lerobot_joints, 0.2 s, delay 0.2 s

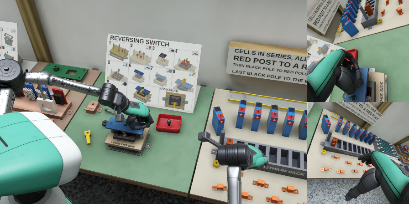R joints 73 65 -39 109 -113 89 -147, 535 -309 1069, 0 0 -100, 100 0 0, 96, tips 15 -12 123, 21 106 124, 4 106 125, -13 107 122, -28 104 102. L joints 128 49 -124 111 84 -41 36, 532 122 947, -1 0 -100, -86 50 1, 0, tips 18 -35 107, 19 -56 108, 7 -45 62, -10 -41 57, -22 -41 51. Torso joints 224. Base. Camera -41 -550 1926, 50 52 -69, 68 -73 -5
{"right_j1.pos": 73.2, "right_j2.pos": 65.1, "right_j3.pos": -38.7, "right_j4.pos": 108.7, "right_j5.pos": -113.4, "right_j6.pos": 89.4, "right_j7.pos": -147.2, "right_grip.pos": 100, "right_thumb_x.pos": 14.9, "right_thumb_y.pos": -12.0, "right_thumb_z.pos": 123.1, "right_index_x.pos": 21.1, "right_index_y.pos": 105.6, "right_index_z.pos": 124.2, "right_middle_x.pos": 3.9, "right_middle_y.pos": 106.3, "right_middle_z.pos": 125.3, "right_ring_x.pos": -12.5, "right_ring_y.pos": 106.7, "right_ring_z.pos": 121.6, "right_little_x.pos": -28.2, "right_little_y.pos": 104.4, "right_little_z.pos": 102.2, "left_j1.pos": 128.4, "left_j2.pos": 49.2, "left_j3.pos": -124.5, "left_j4.pos": 111.1, "left_j5.pos": 83.7, "left_j6.pos": -41.3, "left_j7.pos": 35.6, "left_grip.pos": 0, "left_thumb_x.pos": 18.4, "left_thumb_y.pos": -35.2, "left_thumb_z.pos": 106.6, "left_index_x.pos": 19.5, "left_index_y.pos": -55.5, "left_index_z.pos": 108.0, "left_middle_x.pos": 6.5, "left_middle_y.pos": -44.8, "left_middle_z.pos": 62.5, "left_ring_x.pos": -9.9, "left_ring_y.pos": -41.0, "left_ring_z.pos": 56.7, "left_little_x.pos": -21.6, "left_little_y.pos": -41.0, "left_little_z.pos": 51.1, "t1.pos": 223.9, "forward.pos": 0.0, "left.pos": 0.0, "turn_left.pos": 0.0}

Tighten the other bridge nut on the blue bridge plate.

{"right_j1.pos": 73.4, "right_j2.pos": 65.0, "right_j3.pos": -38.7, "right_j4.pos": 108.7, "right_j5.pos": -113.4, "right_j6.pos": 89.4, "right_j7.pos": -147.3, "right_grip.pos": 100, "right_thumb_x.pos": 14.9, "right_thumb_y.pos": -12.0, "right_thumb_z.pos": 123.1, "right_index_x.pos": 21.1, "right_index_y.pos": 105.6, "right_index_z.pos": 124.2, "right_middle_x.pos": 3.9, "right_middle_y.pos": 106.3, "right_middle_z.pos": 125.3, "right_ring_x.pos": -12.6, "right_ring_y.pos": 106.7, "right_ring_z.pos": 121.6, "right_little_x.pos": -28.2, "right_little_y.pos": 104.3, "right_little_z.pos": 102.2, "left_j1.pos": 106.5, "left_j2.pos": 51.3, "left_j3.pos": -99.6, "left_j4.pos": 96.4, "left_j5.pos": 112.9, "left_j6.pos": -53.4, "left_j7.pos": -30.9, "left_grip.pos": 0, "left_thumb_x.pos": 18.0, "left_thumb_y.pos": -40.6, "left_thumb_z.pos": 103.3, "left_index_x.pos": 20.1, "left_index_y.pos": -50.3, "left_index_z.pos": 105.2, "left_middle_x.pos": 6.5, "left_middle_y.pos": -44.8, "left_middle_z.pos": 62.3, "left_ring_x.pos": -9.9, "left_ring_y.pos": -42.9, "left_ring_z.pos": 55.8, "left_little_x.pos": -21.5, "left_little_y.pos": -41.9, "left_little_z.pos": 51.2, "t1.pos": 223.3, "forward.pos": -0.1, "left.pos": 0.1, "turn_left.pos": 0.0}
